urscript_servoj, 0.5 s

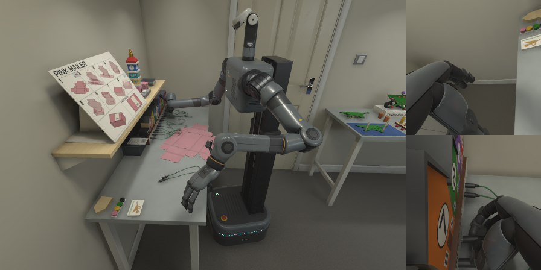R joints 8 27 4 73 -9 -74 129, 528 -581 26, 50 -8 -86, -47 -86 -20, 0, tips 11 38 107, 25 55 111, 6 44 67, -13 42 59. L joints -36 49 23 127 35 -65 37, 385 524 175, 0 0 -100, -88 -47 0, 96, tips 17 13 122, 29 -106 123, 6 -107 125, -18 -107 121. Torso joints 736. Base. Camera 448 1034 743, -13 -85 -51, -99 15 0
servoj([0.1392, 0.4693, 0.0699, 1.2823, -0.1607, -1.2896, 2.2580]) # right
rq_move(255) # right
set_thumb([0.011, 0.038, 0.107]) # right
set_index([0.025, 0.055, 0.111]) # right
set_middle([0.006, 0.044, 0.067]) # right
set_ring([-0.013, 0.042, 0.059]) # right
servoj([-0.6242, 0.8589, 0.3983, 2.2202, 0.6073, -1.1349, 0.6417]) # left
rq_move(0) # left
set_thumb([0.017, 0.013, 0.122]) # left
set_index([0.029, -0.106, 0.123]) # left
set_middle([0.006, -0.107, 0.125]) # left
set_ring([-0.018, -0.107, 0.121]) # left
set_torso([0.736])
set_base([0.000, 0.000, 0.0000])

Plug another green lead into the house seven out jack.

servoj([0.1349, 0.4707, 0.0715, 1.2855, -0.1589, -1.2820, 2.2543]) # right
rq_move(237) # right
set_thumb([0.018, 0.031, 0.107]) # right
set_index([0.025, 0.062, 0.109]) # right
set_middle([0.006, 0.043, 0.075]) # right
set_ring([-0.013, 0.041, 0.067]) # right
servoj([-0.6205, 0.8596, 0.3933, 2.2197, 0.6033, -1.1361, 0.6453]) # left
set_base([0.000, 0.000, 0.0003])
